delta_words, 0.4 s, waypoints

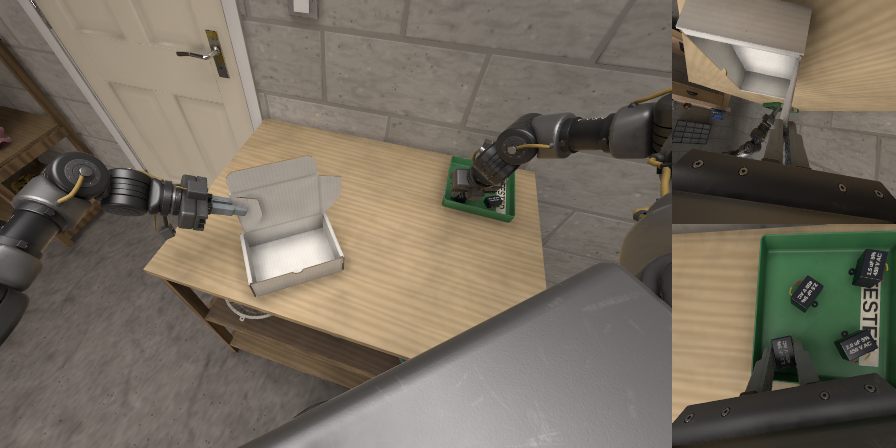R 356 632 590, 4 91 42, 100 0 -8, 27. L -211 511 433, 84 49 24, -27 -1 96, 5. Base. Head -24 53. Camera 667, 0 80 61, 100 0 0

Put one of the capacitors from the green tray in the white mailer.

R up 36 away 1 close 9 L down 5 tipnear 1 close 5 B500500500
